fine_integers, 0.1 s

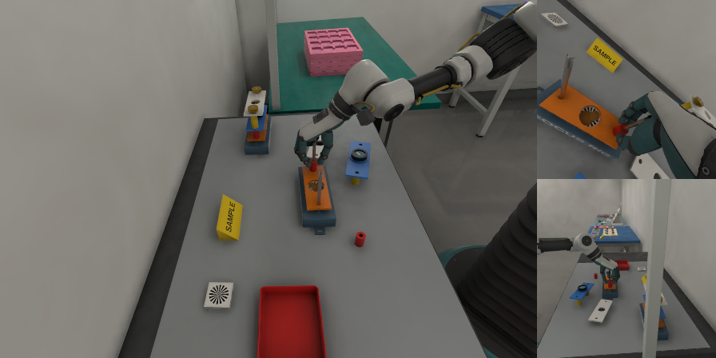R 495 -525 77, 0 0 -100, 80 -60 0, 15, tips 15 31 125, 24 61 126, 6 61 126, -10 40 66, -22 39 60. Base. Camera 898 -111 538, -39 -63 -67, -81 58 -7
49479,-52506,7682,28073,14084,3,1513,1512,3083,12467,2370,6089,12597,637,6104,12573,-1020,4022,6631,-2151,3884,6009,0,0,0

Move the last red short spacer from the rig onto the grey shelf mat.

49496,-52518,7676,28077,14083,-4,0,1512,3683,12267,2370,5889,12497,637,5803,12473,-1020,4022,6531,-2151,3884,5908,-17,-6,2
